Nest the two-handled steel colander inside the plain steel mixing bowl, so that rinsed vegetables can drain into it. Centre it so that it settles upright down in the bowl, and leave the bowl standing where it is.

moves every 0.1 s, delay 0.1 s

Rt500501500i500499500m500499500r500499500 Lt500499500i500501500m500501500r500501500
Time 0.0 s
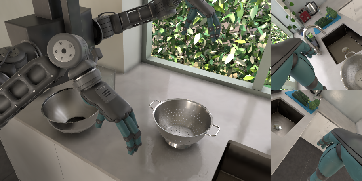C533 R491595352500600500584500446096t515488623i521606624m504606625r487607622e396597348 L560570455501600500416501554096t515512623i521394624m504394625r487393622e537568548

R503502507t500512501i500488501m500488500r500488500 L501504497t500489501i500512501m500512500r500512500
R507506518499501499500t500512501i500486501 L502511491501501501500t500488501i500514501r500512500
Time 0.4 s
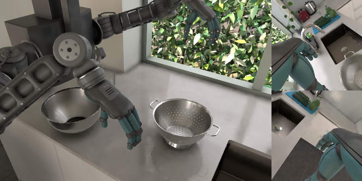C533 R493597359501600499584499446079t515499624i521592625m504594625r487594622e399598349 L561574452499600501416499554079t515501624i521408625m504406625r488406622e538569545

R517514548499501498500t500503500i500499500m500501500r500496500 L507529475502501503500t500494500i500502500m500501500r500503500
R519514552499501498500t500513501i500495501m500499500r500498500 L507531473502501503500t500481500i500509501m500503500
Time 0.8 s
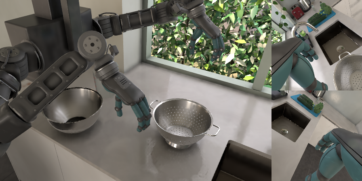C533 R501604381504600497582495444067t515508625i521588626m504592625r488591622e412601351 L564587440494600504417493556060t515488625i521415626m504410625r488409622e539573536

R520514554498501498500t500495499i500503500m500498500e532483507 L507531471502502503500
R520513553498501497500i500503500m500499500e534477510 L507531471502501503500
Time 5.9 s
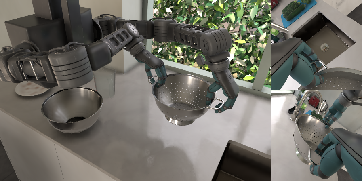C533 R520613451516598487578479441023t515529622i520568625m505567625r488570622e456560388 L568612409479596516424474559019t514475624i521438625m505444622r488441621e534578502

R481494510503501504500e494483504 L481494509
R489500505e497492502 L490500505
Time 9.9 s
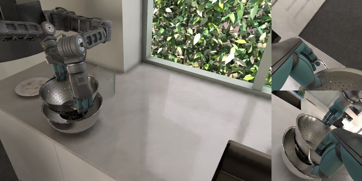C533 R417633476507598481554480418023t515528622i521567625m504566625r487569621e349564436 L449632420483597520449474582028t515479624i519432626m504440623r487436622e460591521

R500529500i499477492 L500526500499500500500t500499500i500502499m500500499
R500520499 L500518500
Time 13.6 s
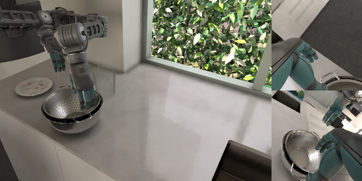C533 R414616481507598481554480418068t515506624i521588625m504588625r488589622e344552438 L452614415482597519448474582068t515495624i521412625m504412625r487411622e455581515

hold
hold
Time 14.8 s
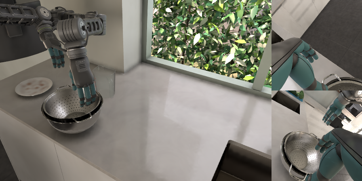C533 R414613481507598481554480418068t515506624i521588625m504588625r488589622e343548440 L452611414482597519448475582068t515495624i521412625m504412625r487411622e454579514

done
